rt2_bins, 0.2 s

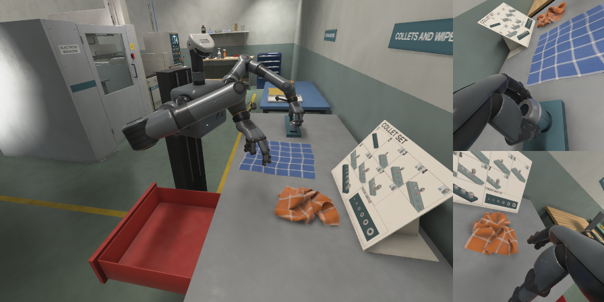R 470 -248 1039, 3 -1 -100, 88 -47 3, 96, tips 17 -13 122, 29 106 123, 6 107 125, -13 40 67. L 463 409 926, 4 -2 -100, -75 66 -4, 40, tips 16 -19 123, 26 -77 125, 6 -74 125, -14 -43 56. Base. Camera 726 -881 1430, -46 75 -48, 87 50 -5

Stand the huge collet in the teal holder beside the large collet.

0 128 128 128 128 128 128 0 128 128 128 128 128 128 128 128 128 128 128 128 128 128 127 128 128 128 190 128 128 128 128 128 128 128 128 128 128 128 128 128 128 128
